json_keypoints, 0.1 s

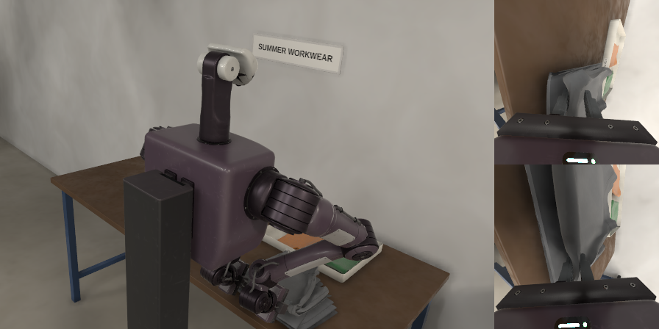R 337 -78 855, 83 -1 -56, 56 0 83, 12. L 339 87 858, 83 0 -56, 56 0 83, 29. Base. Camera -605 -678 1757, 70 61 -36, 67 -73 8
{"right": {"points": [237.8, -77.6, 922.1, 328.2, -78.4, 841.5, 346.0, -78.5, 867.8]}, "left": {"points": [239.7, 87.0, 924.2, 352.9, 87.4, 877.7, 325.9, 87.3, 837.3]}, "base": [0.0, 0.0, 0.000]}

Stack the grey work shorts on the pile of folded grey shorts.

{"right": {"points": [236.3, -77.4, 922.5, 321.9, -78.1, 835.0, 349.1, -78.3, 875.0]}, "left": {"points": [237.4, 87.0, 922.6, 350.5, 87.5, 875.5, 322.6, 87.4, 834.6]}, "base": [0.0, 0.1, 0.000]}
